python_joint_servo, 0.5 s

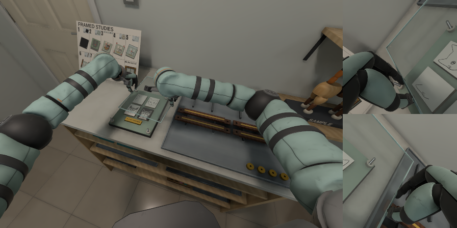R joints 74 38 -60 97 87 -132 146, 557 -121 92, -1 0 -100, 82 -57 0, 10, tips 12 23 105, 13 56 105, 5 36 63. L joints 78 26 -48 55 81 -71 24, 678 56 92, 0 1 -100, -82 57 0, 11, tips 13 -23 104, 13 -56 106, 6 -36 62. Torso joints 242. Base. Head -12 42. Camera 141 -13 513, 63 -15 -76, -20 -98 3
right.servo_j([1.293, 0.667, -1.046, 1.696, 1.526, -2.296, 2.545])
right.gripper.move(0.010)
right.move_thumb(0.012, 0.023, 0.105)
right.move_index(0.013, 0.056, 0.105)
right.move_middle(0.005, 0.036, 0.063)
left.servo_j([1.359, 0.457, -0.846, 0.967, 1.422, -1.239, 0.417])
left.gripper.move(0.011)
left.move_thumb(0.013, -0.023, 0.104)
left.move_index(0.013, -0.056, 0.106)
left.move_middle(0.006, -0.036, 0.062)
torso.move(0.242)
base.move(0.000, 0.000, 0.000)
head.move(-0.201, 0.742)

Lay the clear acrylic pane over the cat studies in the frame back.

right.servo_j([1.293, 0.661, -1.042, 1.686, 1.517, -2.285, 2.535])
right.gripper.move(0.009)
right.move_thumb(0.020, 0.023, 0.104)
right.move_index(0.014, 0.055, 0.105)
left.servo_j([1.363, 0.447, -0.849, 0.962, 1.423, -1.238, 0.419])
left.gripper.move(0.009)
left.move_thumb(0.020, -0.024, 0.104)
left.move_index(0.014, -0.054, 0.105)
left.move_middle(0.005, -0.036, 0.062)
base.move(-0.010, 0.014, 0.079)
